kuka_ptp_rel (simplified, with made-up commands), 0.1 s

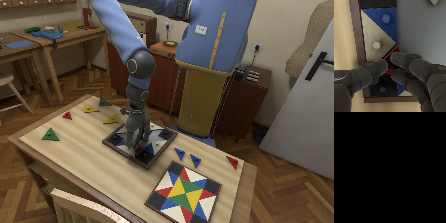R joints 106 23 -124 96 -61 11 -4, 796 -101 58, 0 0 -100, -97 24 0, 3, tips 0 -15 176, 15 10 177, -15 12 179. Torso joints 687. Base. Camera 1279 177 663, -76 -25 -60, -38 92 9

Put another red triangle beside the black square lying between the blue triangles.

PTP_REL {A1 -0.16, A2 -0.06, A3 -0.01, A4 -0.09, A5 0.06, A6 -0.11, A7 0.00}
GRIP(0.0)
